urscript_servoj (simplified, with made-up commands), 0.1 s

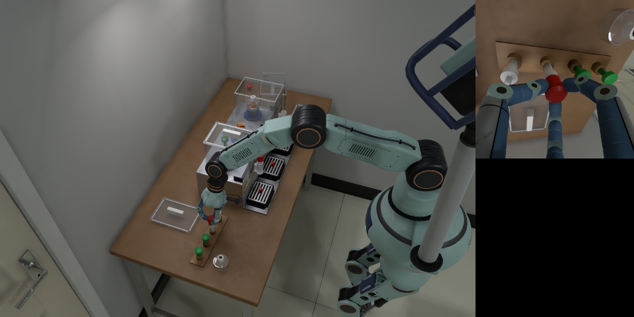R joints -12 62 65 15 42 -69, 633 190 819, 8 21 -97, 33 91 23, 22, tips 0 -17 143, 17 11 145, -17 11 145. Torso joints 309. Base. Camera 194 987 2078, 26 -64 -72, -93 -36 -2
servoj([-0.2119, 1.0810, 1.1377, 0.2659, 0.7244, -1.2022])
rq_move(215)
set_thumb([0.000, -0.017, 0.143])
set_index([0.017, 0.011, 0.145])
set_middle([-0.017, 0.011, 0.145])
set_torso([0.309])
set_base([0.000, 0.000, 0.0000])

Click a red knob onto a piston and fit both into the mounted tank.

servoj([-0.2127, 1.1040, 1.1211, 0.2646, 0.7229, -1.2008])
rq_move(182)
set_thumb([0.000, 0.020, 0.114])
set_index([-0.029, -0.016, 0.092])
set_middle([0.028, -0.016, 0.093])
